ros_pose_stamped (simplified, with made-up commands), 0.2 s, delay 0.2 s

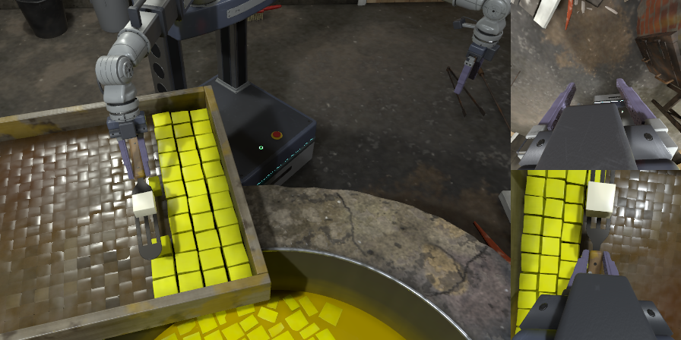R 395 -693 134, 34 -21 -92, -53 -85 0, 27. L 793 169 115, 0 0 -100, 0 -100 0, 80. Camera 1062 -1025 943, -44 49 -75, 74 68 1
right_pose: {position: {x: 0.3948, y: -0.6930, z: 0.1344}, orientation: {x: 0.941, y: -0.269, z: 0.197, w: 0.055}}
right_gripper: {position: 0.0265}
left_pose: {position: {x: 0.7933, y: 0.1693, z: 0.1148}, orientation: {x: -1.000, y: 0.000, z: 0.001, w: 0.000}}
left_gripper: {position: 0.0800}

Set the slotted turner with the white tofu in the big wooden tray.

right_pose: {position: {x: 0.3113, y: -0.7544, z: 0.1331}, orientation: {x: 0.932, y: -0.305, z: 0.185, w: 0.061}}
right_gripper: {position: 0.0003}
left_pose: {position: {x: 0.7929, y: 0.1694, z: 0.1149}, orientation: {x: -1.000, y: 0.000, z: 0.000, w: 0.000}}
